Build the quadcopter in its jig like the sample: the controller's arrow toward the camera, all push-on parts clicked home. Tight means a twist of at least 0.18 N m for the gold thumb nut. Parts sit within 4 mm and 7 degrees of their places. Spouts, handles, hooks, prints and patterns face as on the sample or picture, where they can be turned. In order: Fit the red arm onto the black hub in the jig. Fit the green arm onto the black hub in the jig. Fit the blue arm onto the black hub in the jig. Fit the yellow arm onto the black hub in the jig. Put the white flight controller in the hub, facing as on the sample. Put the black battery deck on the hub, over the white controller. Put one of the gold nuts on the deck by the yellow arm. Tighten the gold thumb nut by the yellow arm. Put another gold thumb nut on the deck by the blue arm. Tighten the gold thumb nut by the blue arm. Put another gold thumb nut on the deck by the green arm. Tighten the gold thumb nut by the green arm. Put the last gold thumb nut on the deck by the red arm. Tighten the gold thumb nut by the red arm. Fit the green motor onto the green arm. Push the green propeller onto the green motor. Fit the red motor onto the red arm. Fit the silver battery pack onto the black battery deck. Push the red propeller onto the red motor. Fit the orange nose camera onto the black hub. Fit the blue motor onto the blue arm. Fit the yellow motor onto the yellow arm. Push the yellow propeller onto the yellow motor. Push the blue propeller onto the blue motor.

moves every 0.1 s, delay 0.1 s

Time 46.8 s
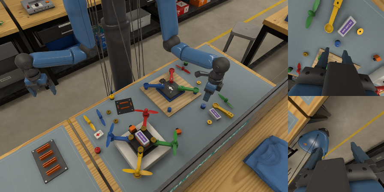C552 R367705417500600500401500486094e426667467 L595707412499600501442500418044e545662472

L546503476499510499500
L545507477500510499500
L542513479500510500500
L537518481500508500500
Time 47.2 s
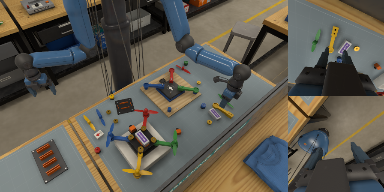C552 R367705417500600500401500486094e426667467 L615711403499600501430500428044e560652460

L525521487499505499500
L512520493499503499500
L503513497
L500504499
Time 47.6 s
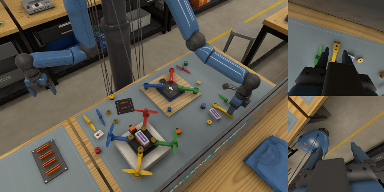C552 R368705417500600500401500486094e426667467 L623718399499600500426500432044e567645455

hold
hold
L500506500
L500511499
